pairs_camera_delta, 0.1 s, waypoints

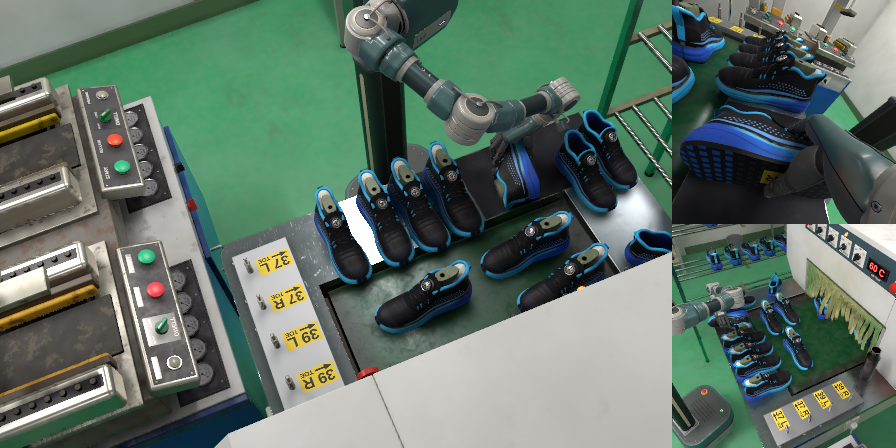R 488 -178 2001, 3 72 69, -100 5 0, 76, tips 14 2 126, 20 97 127, 4 88 126, -12 93 121, -28 97 106. Base. Camera 1711, -11 -51 -85

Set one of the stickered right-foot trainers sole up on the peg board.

position x=-3 y=-12 z=-19 rotation rx=-1.1 ry=+0.5 rz=-0.2 grip=-17 thumb thumb_x=+4 thumb_y=+30 thumb_z=-1 index index_x=+0 index_y=-16 index_z=+1 middle middle_x=+0 middle_y=-8 middle_z=+0 ring ring_x=+0 ring_y=-2 ring_z=+0 little little_x=+0 little_y=+0 little_z=+0 | base forward=-1 left=+0 turn_left=+0.0
